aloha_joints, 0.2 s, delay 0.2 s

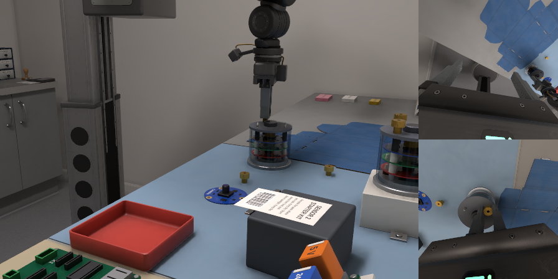R joints 82 43 -104 104 -73 -11 157, 476 -302 938, 0 0 -100, 10 100 0, 18. L joints 121 -4 -128 57 -75 47 147, 626 91 1248, 0 0 -100, 0 -100 0, 110. Torso joints 863. Base. Camera 515 -1281 1130, -17 95 -26, 98 18 1
[2.120, -0.067, -2.230, 0.999, -1.301, 0.828, 2.562, 1.00, 1.423, 0.743, -1.811, 1.819, -1.267, -0.187, 2.732, 0.16, 0.863, 0.000, 0.000, 0.000]

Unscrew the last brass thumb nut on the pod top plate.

[2.120, -0.068, -2.231, 0.998, -1.301, 0.829, 2.561, 1.00, 1.432, 0.741, -1.827, 1.818, -1.255, -0.183, 2.568, 0.12, 0.863, 0.000, 0.000, 0.000]
